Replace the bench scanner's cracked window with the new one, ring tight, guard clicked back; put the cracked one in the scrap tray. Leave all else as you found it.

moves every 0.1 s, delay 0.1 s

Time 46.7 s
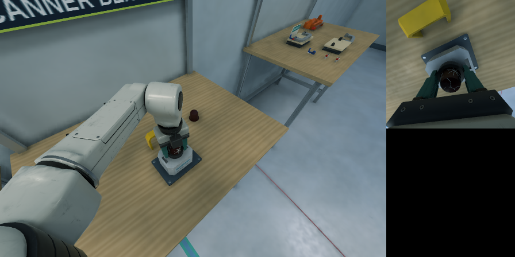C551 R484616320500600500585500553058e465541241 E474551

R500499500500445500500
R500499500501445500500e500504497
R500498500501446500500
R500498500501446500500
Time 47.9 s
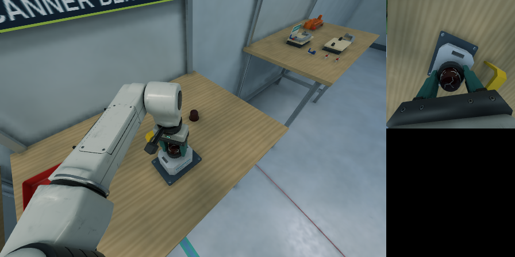C551 R484616320500600500402500518058e466551239 E474551

R500500500500467500500
hold
hold
hold
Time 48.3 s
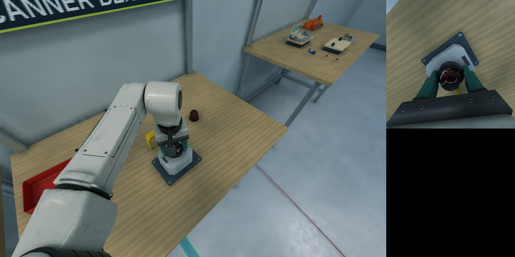C551 R484615320500600500405500470058e467553239 E474551

R500490500
R500479500
R501470500500504500500
R502468498500509500500
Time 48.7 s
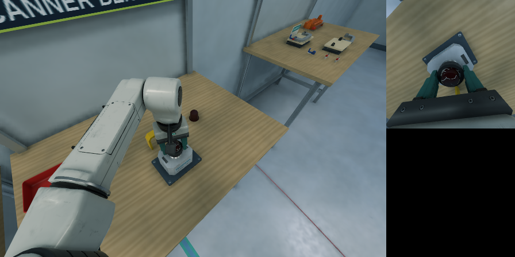C551 R484611320500600500405500470058e466551239 E474551

R509472490500517500500
R516481479499523500500e496487486
R525491469499527500500e497493479
R531501463500529499500e499500474
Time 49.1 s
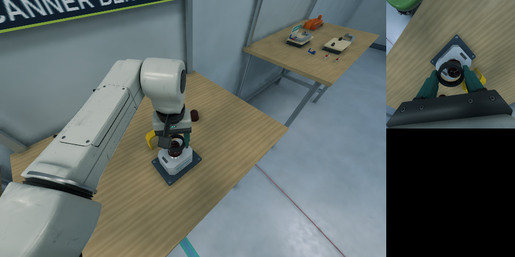C551 R487600315499600500400499492058e465545236 E474551

R532513462500532499500e501505475
R529523465499535499500e502509478
R521536475499536500500e503514484
R513546486500535500500e504518490
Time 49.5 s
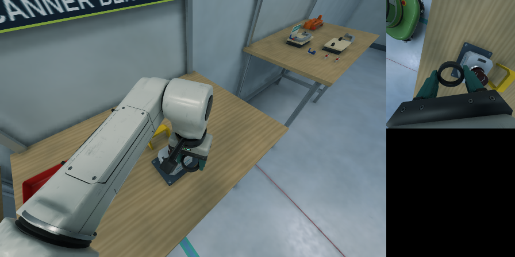C551 R500605300500600500407500538058e465546225 E474551

R506550494500531500500e505519496
R502548498500527500500e505518500
R500539499500522500500e504513502
R500530500500515500500e502509502
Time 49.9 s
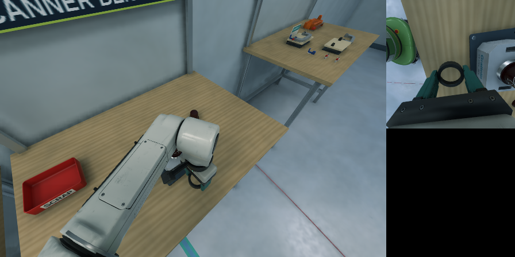C551 R503625296500600500434500575058e467554223 E474551

R500520500500508500500
R500513500
R500506500
R500502500
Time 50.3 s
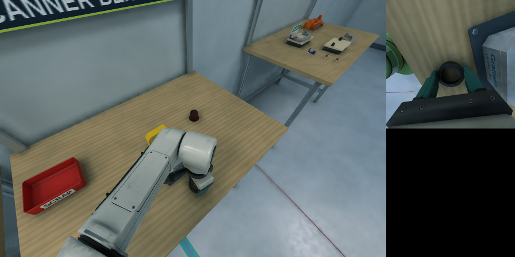C551 R503635296500600500446500584058e468557224 E474551

hold
hold
R500502500500499500514
R500502500500499500513
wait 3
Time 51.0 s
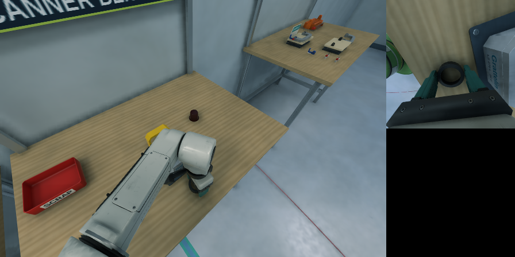C551 R503635296500600500446500584066e468558224 E474551

R500500500500500500500
R500495500
R500486500
R500479500501504501500
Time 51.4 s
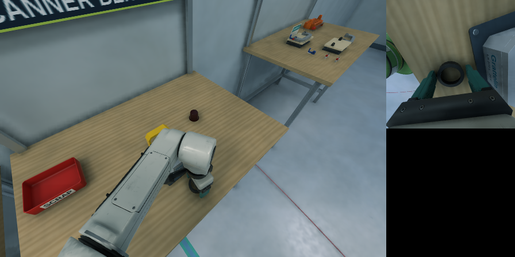C551 R503634296500600500446500584071e468557224 E474551

R499477500503510503500
R499474501505519505495
R498468503507527508500
R497465504507532510500e496475495
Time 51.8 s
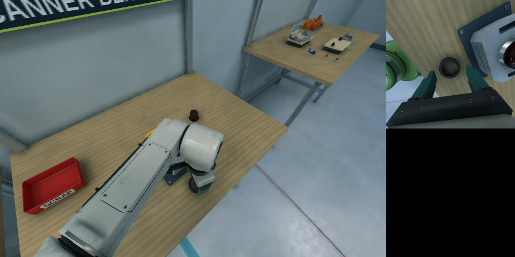C551 R503623297495600506464493593071e466551223 E474551

R495466506506533512500e498484493
R492470510505533513500e500494494
R489473513505533515500e500497493
R487477516504533516500e501500496
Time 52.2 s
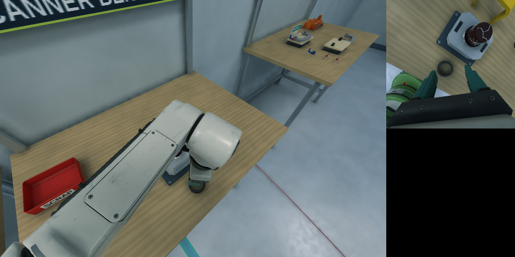C551 R500610300483597520514482597066e464543220 E474551

R483481520502532517500e500502498
R481486523501531518500e499497502
R479490525501529518500e500500503
R481493523501524516500e499498502
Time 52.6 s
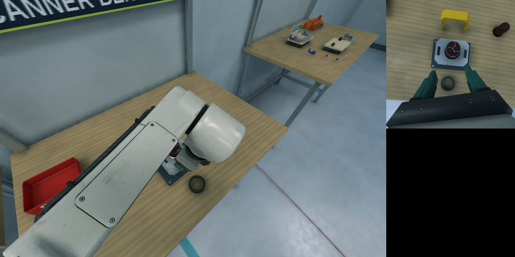C551 R493603309472590533560489579066e464543220 E474551

R486496517500517512500e500500504
R492497510500510508500e500502502
R496498505
R498499501500501501500
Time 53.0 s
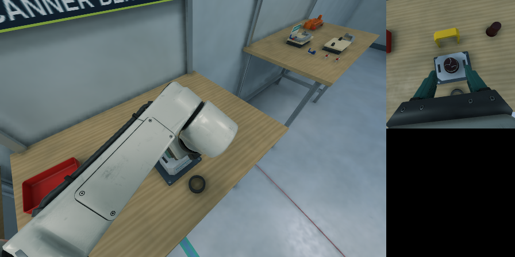C551 R488601315467585540577500564066e464542221 E474551

hold
R501500500
hold
hold
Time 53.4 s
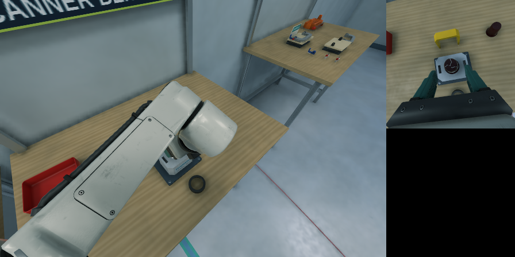C551 R487601315467585540577500564066e464542221 E474551

hold
R497507504
R494516508
R493521510
R493522510501501500487
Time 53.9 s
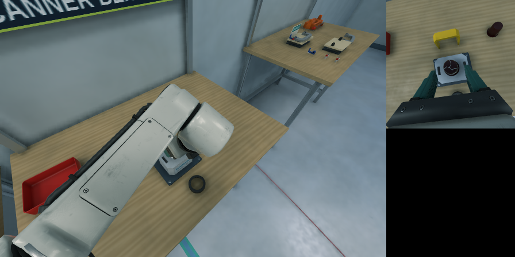C551 R486604317466585540577500564066e465544222 E474551

R494518509
R495514507500500500500
hold
R499502501
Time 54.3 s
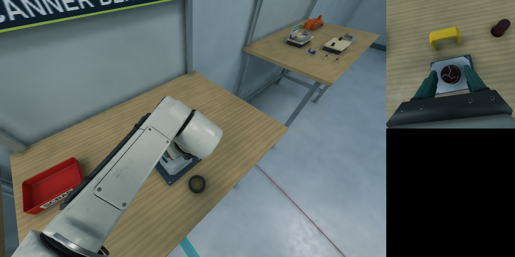C551 R483612321467585541577500563060e465549224 E474551

hold
R500500500500500500460
R500500499500500500460
R500500499500500500460
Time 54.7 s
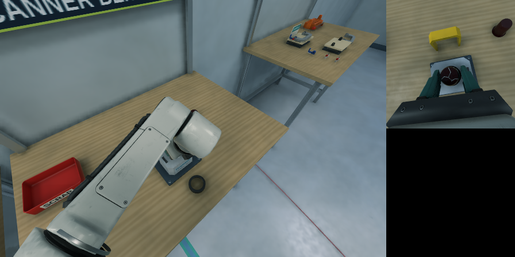C551 R483612321467585541577500564044e465549224 E474551

R501500500500500500490
R501500500500500500490
R501500500500500500490
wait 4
R500490500
R500480500
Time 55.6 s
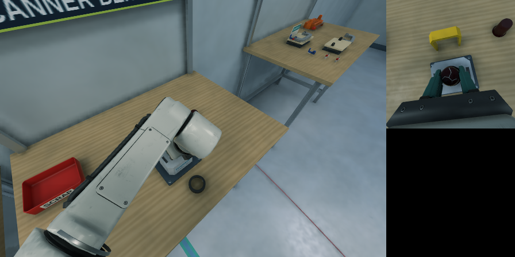C551 R483612321466585541577500564040e465549224 E474551

R499470500500499500500
R494468499500497500500
R482475496500495500500
R469485492500494500500e501498483
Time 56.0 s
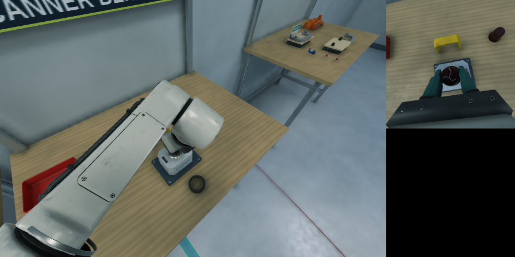C551 R482602321466585540576500565040e464542224 E474551

R457495490500494499500e503505477
R451502489500493499500e503504477
R448505488500493500500e503501481
R449505488500494500500e503501485
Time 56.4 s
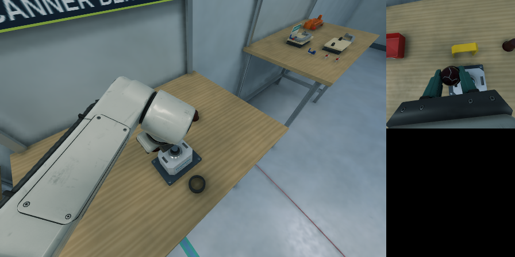C551 R466599317463586537570499572040e465542216 E474551

R449505488500494500500e503503488
R448505488500493501500
R448505488500493501500
R449505488500493500500
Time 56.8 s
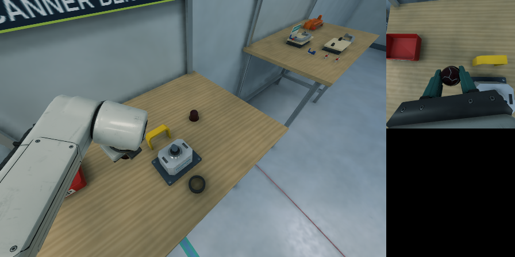C551 R444601312460586532562499578040e466543210 E474551

R449504488500494500500
R449504489500494501500
R449504488500493501500
R449505488500493501500
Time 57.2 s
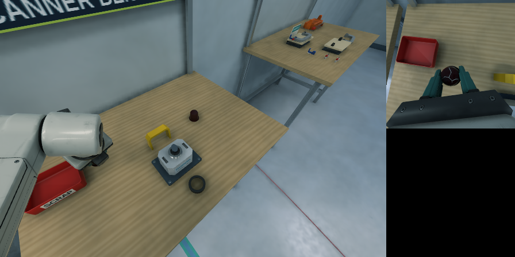C551 R422604307457586528555500584040e466545210 E474551

R448505489500494501500
R449505489501494501500
R449505488501493501500e497500519
R450506489500493501500
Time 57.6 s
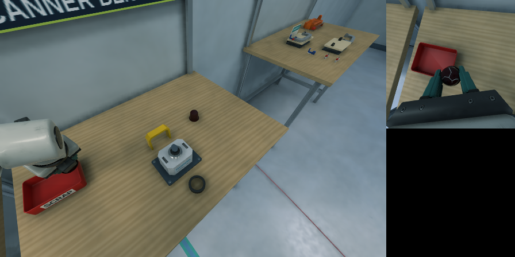C551 R400606302454586524547500589040e466547215 E474551

R457513491500493501500
R467522493501493501500
R480523496501495501500
R492519499500497501500
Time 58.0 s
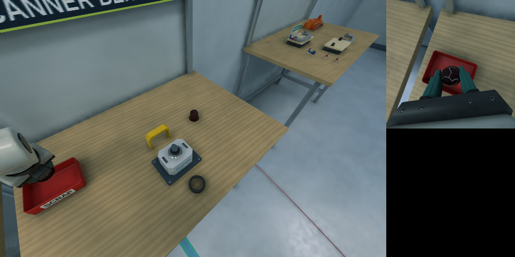C551 R381612298452585520537499593040e465549226 E474551

R499511500
hold
hold
hold
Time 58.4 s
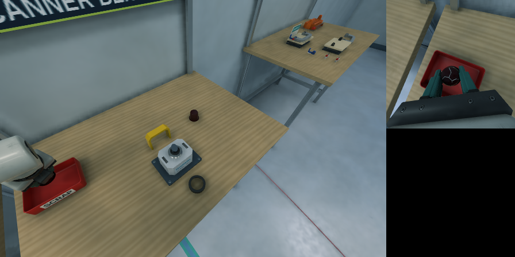C551 R379617297451585519535499594040e466551229 E474551

hold
hold
R501499501
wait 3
R500510500
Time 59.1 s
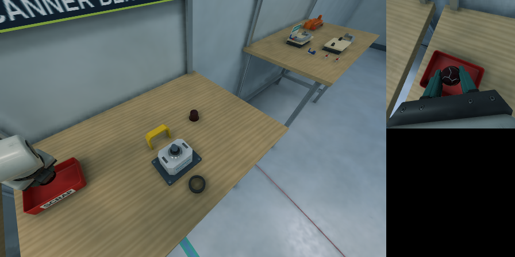C551 R379617298451585519535499594040e466551229 E474551

R500521500
R500528500
R500526500
R500521500
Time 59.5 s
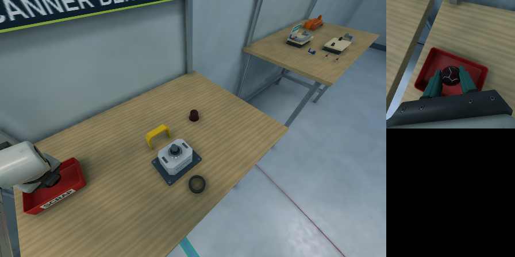C551 R379624298451585519535499594040e467555232 E474551

R500515500
R500507500500499501500
hold
R501501500500500500500
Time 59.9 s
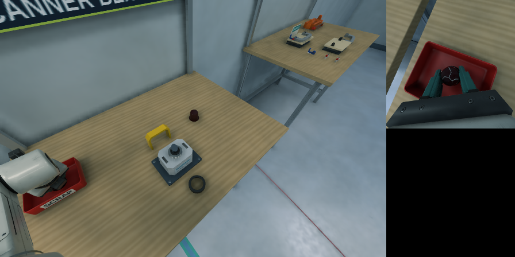C551 R379631298450585518534500594040e468558234 E474551

hold
hold
R500501500500500500515
R500501500500500500513
hold
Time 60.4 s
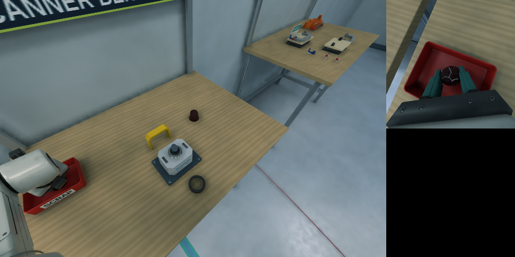C551 R379631298450585519534499594040e468559234 E474551

hold
hold
hold
R501494499500500500513
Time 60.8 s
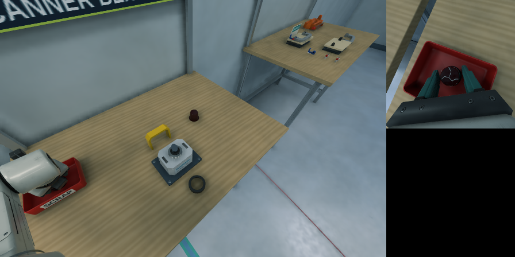C551 R379631298450585519534500594053e468559234 E474551

R503485499
R507473499499502500500e494484483
R513462502499505499500
R523461508499508498500
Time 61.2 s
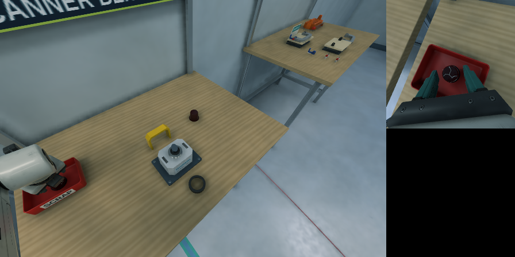C551 R381623298450585519536500593064e467555230 E474551

R534470517499509498500
R542481525499509499500
R545489528499509499500e498492496
R546492530499509498500
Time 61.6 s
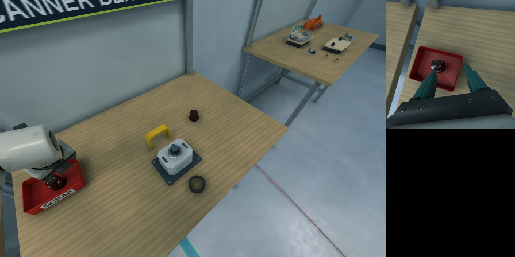C551 R396612306454586524548501588066e466550222 E474551

R546493530499508498500
R547494531500508499500
R546494530500508499500
R546494530500509499500e498494513
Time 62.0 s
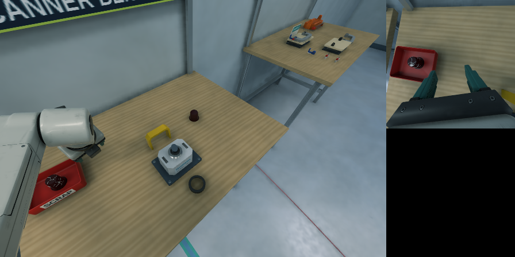C551 R415609318459587528558501582066e465548223 E474551

R546493530500509499500e498493515
R546493529499508499500
R546494530499508499500
R546493530500508499500
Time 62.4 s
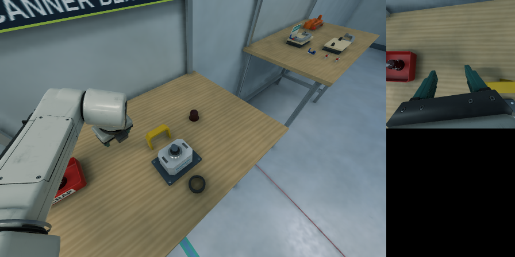C551 R435607331464587532567501574066e465545229 E474551

R546493529500508500500
R546494530500509500500
R546496530500509500500
R546499530501509500500e504499528
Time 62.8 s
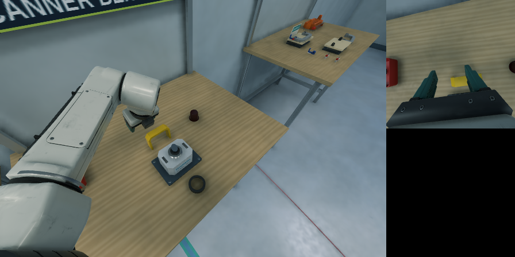C551 R454604343468587537576501565066e465545238 E474551

R546502530501508500500
R545507529500508500500
R545511529500509500500
R544515528501509500500
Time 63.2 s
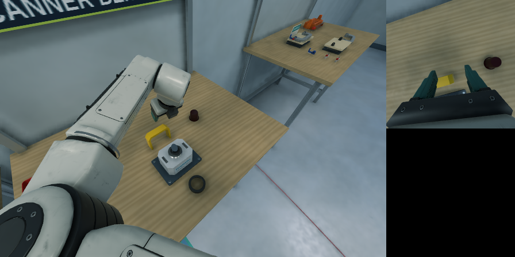C551 R474606356473587541584501555066e467545251 E474551

R543519527501508500500
R541522526501508500500
R539523525501508500500
R532519520501507501500
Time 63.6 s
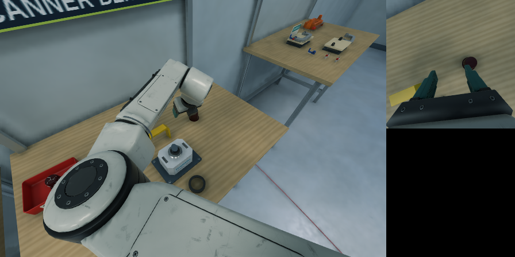C551 R492615368478587545590500544066e473551264 E474551

R523513514501505500500e510505516
R512507508501503500500
R506503504
R503501501
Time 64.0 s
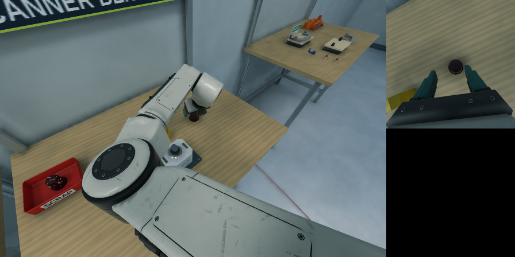C551 R500620373480586547592500539066e478554271 E474551

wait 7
R500500499
hold
hold
hold
R504506504
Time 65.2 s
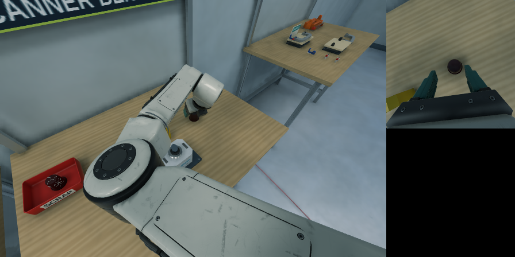C551 R500620373480586547592500538066e478554271 E474551

R507514508
R504521511
R497523512500500500487
R495520511
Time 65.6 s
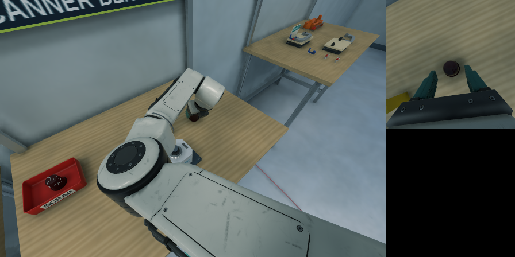C551 R502625376481586547592500539066e480557274 E474551

R497514508
R499507504
R500502501
hold
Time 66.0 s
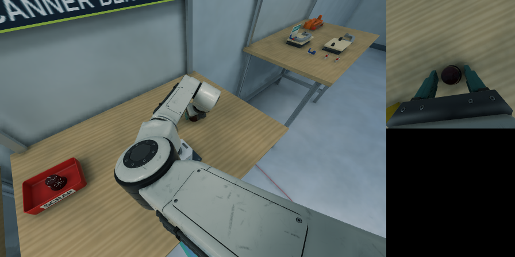C551 R501632380481586547592500538058e483561277 E474551

R500499500500500500460
R500500500500500500460
R500500500500500500460
R500500500500500500490
